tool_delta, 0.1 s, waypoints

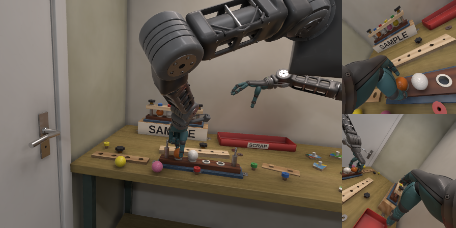R 376 166 1176, -50 87 0, -87 -50 2, 96, tips 15 -12 123, 21 106 124, 4 106 125, -13 107 122. L 53 343 873, 1 100 0, 18 0 -98, 33, tips 15 -13 125, 15 -80 125, 6 -43 74, -10 -40 66. Base. Camera 1263, 1 22 98, 100 -6 0

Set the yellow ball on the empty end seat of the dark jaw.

R500500500 L497499479500500500501t500500500i500500500m500500500r500500500 B500500500
